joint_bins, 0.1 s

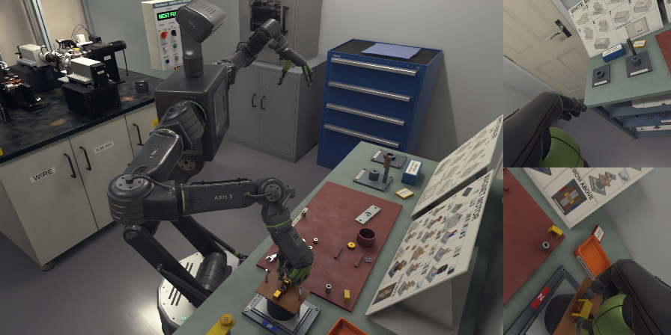R joints 114 95 -121 118 52 -75 47, 369 -507 100, -21 -20 -96, 91 -40 -12, 10, tips 14 29 124, 16 62 125, 6 45 63, -10 43 56, -22 42 51. L joints 80 82 -38 137 90 -98 52, 333 302 306, 0 0 -100, -100 0 0, 96, tips 15 12 123, 21 -106 124, 4 -106 125, -13 -107 122, -28 -104 102. Torso joints 436. Base. Camera 375 -1083 775, -13 84 -53, 99 15 -1

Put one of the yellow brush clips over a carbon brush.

128 128 128 128 128 128 128 0 128 128 128 128 128 128 128 128 128 128 128 128 128 128 128 128 128 128 128 128 128 128 255 128 128 128 128 128 128 128 128 128 128 128 128 128 128 128 128 128 128 128
